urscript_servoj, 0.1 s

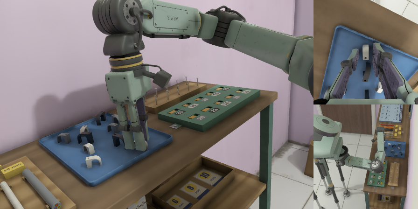R joints 24 102 -73 119 -71 99 -104, 541 245 33, -1 0 -100, -37 93 0, 29. Torso joints 557. Base. Camera 150 525 268, 71 -62 -33, -68 -72 -13
servoj([0.4152, 1.7787, -1.2676, 2.0698, -1.2335, 1.7275, -1.8097])
rq_move(194)
set_torso([0.557])
set_base([0.000, 0.000, 0.0000])

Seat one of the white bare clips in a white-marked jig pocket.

rq_move(239)
